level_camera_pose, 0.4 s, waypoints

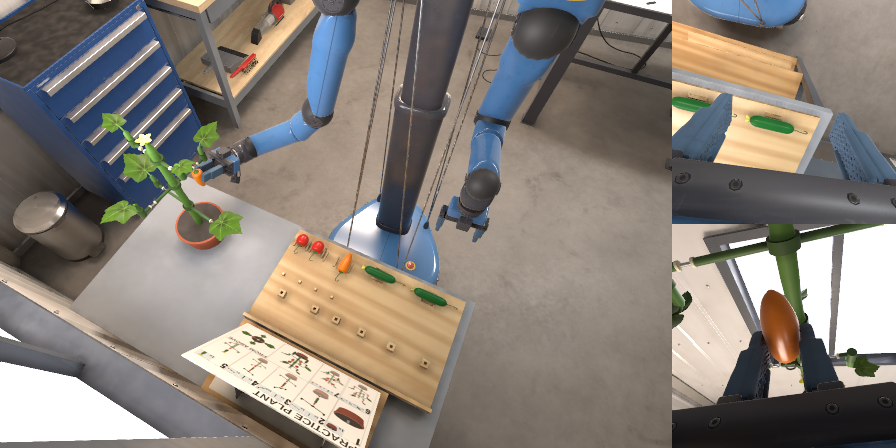R -438 932 708, -54 -34 -77, 82 -1 -57, 31. L 326 934 501, 0 100 0, 93 0 -36, 94. Base. Camera 1158, -2 87 49, 100 2 0
R391733427446466423582499443031 L581733375500600500593500464094 B500500500

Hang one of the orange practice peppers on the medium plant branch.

R391728427446466423582499442000 L582733375
